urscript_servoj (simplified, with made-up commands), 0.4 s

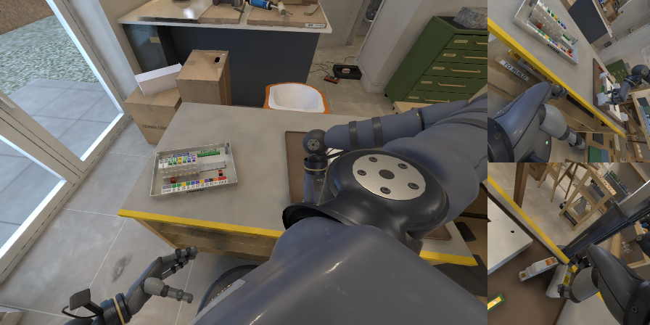R joints 79 108 -118 130 99 -79 -128, 130 -389 75, 0 -1 -100, -80 59 0, 25, tips 15 18 124, 16 73 125, 7 44 71, -10 40 63, -21 40 56. L joints -20 19 -13 127 75 -76 35, 236 9 116, -60 -78 -18, -76 49 42, 96, tips 15 12 123, 21 -106 124, 4 -106 125, -13 -107 122, -28 -104 102. Torso joints 672. Base. Head -43 53. Camera 105 -51 636, 44 -41 -80, -68 -73 0
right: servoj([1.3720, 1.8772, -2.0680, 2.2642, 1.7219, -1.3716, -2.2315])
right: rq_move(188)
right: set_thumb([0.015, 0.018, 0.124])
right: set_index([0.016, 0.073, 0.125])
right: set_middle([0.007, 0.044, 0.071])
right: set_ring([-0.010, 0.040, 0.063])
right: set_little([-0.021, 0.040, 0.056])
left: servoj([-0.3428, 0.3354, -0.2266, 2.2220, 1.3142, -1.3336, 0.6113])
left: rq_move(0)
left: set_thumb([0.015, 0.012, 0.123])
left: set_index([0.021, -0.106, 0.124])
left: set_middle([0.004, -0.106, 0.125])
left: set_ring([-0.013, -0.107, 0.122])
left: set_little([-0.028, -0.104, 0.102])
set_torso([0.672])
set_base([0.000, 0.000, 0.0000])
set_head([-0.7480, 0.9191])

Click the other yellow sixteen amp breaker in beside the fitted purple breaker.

right: servoj([1.4234, 1.7433, -1.9311, 2.2542, 1.8509, -1.4633, -2.0981])
right: rq_move(227)
right: set_thumb([0.016, 0.033, 0.122])
right: set_index([0.017, 0.058, 0.122])
right: set_middle([0.007, 0.044, 0.066])
right: set_ring([-0.010, 0.041, 0.058])
right: set_little([-0.021, 0.040, 0.053])
left: servoj([-0.3397, 0.3347, -0.2272, 2.2190, 1.3145, -1.3344, 0.6123])
set_base([0.000, 0.000, -0.0004])
set_head([-0.7465, 0.9190])
